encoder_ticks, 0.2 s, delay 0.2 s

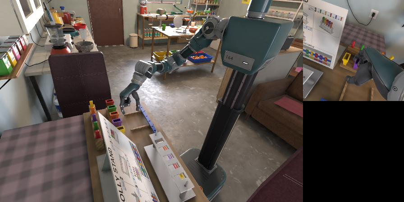R joints 6 40 -8 110 38 -63 41, 530 -226 167, 9 39 -92, 97 -23 0, 38, tips 15 11 124, 15 83 125, 6 44 74, -10 40 66, -22 39 60. Torso joints 848. Camera 851 315 673, -52 -62 -58, -79 61 6
2116,2502,1952,3299,2483,1336,2516,38,15,11,124,15,83,125,6,44,74,-10,40,66,-22,39,60,848

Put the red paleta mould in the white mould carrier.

2051,2589,2068,3131,2799,1479,2289,38,15,10,124,15,83,125,6,44,75,-10,40,66,-22,39,60,848
